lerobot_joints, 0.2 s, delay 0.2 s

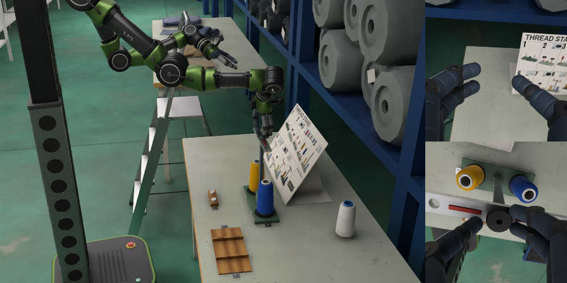R joints 23 40 51 36 -110 66, 641 -390 1055, 0 0 -100, 14 -99 0, 30, tips 0 -24 145, 12 23 146, -12 23 146. L joints 0 12 98 54 -73 57, 697 113 1163, 80 -18 -57, -22 -98 0, 36, tips 0 27 146, 12 -26 146, -12 -26 147. Torso joints 830. Base. Camera 44 -1885 1802, 24 87 -44, 96 -27 -2
{"right_j1.pos": 22.8, "right_j2.pos": 40.5, "right_j3.pos": 50.9, "right_j4.pos": 36.0, "right_j5.pos": -110.3, "right_j6.pos": 65.9, "right_grip.pos": 24, "right_thumb_x.pos": 0.0, "right_thumb_y.pos": -24.2, "right_thumb_z.pos": 145.2, "right_index_x.pos": 11.5, "right_index_y.pos": 23.0, "right_index_z.pos": 146.3, "right_middle_x.pos": -11.5, "right_middle_y.pos": 22.8, "right_middle_z.pos": 146.1, "left_j1.pos": 0.4, "left_j2.pos": 11.8, "left_j3.pos": 97.8, "left_j4.pos": 53.8, "left_j5.pos": -72.8, "left_j6.pos": 56.7, "left_grip.pos": 28, "left_thumb_x.pos": 0.0, "left_thumb_y.pos": 26.9, "left_thumb_z.pos": 145.5, "left_index_x.pos": 11.5, "left_index_y.pos": -25.5, "left_index_z.pos": 146.3, "left_middle_x.pos": -11.5, "left_middle_y.pos": -26.0, "left_middle_z.pos": 146.7, "t1.pos": 829.7, "forward.pos": 0.0, "left.pos": 0.0, "turn_left.pos": 0.0}

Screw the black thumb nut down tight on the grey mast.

{"right_j1.pos": 22.5, "right_j2.pos": 41.9, "right_j3.pos": 48.2, "right_j4.pos": 34.3, "right_j5.pos": -112.1, "right_j6.pos": 61.2, "right_grip.pos": 18, "right_thumb_x.pos": 0.0, "right_thumb_y.pos": -20.2, "right_thumb_z.pos": 145.2, "right_index_x.pos": 11.5, "right_index_y.pos": 19.0, "right_index_z.pos": 146.3, "right_middle_x.pos": -11.5, "right_middle_y.pos": 18.8, "right_middle_z.pos": 146.1, "left_j1.pos": 0.4, "left_j2.pos": 11.9, "left_j3.pos": 97.7, "left_j4.pos": 53.8, "left_j5.pos": -72.8, "left_j6.pos": 56.7, "left_grip.pos": 28, "left_thumb_x.pos": 0.0, "left_thumb_y.pos": 26.9, "left_thumb_z.pos": 145.5, "left_index_x.pos": 11.5, "left_index_y.pos": -25.7, "left_index_z.pos": 146.3, "left_middle_x.pos": -11.5, "left_middle_y.pos": -26.1, "left_middle_z.pos": 146.6, "t1.pos": 829.8, "forward.pos": 0.1, "left.pos": 0.0, "turn_left.pos": 0.0}
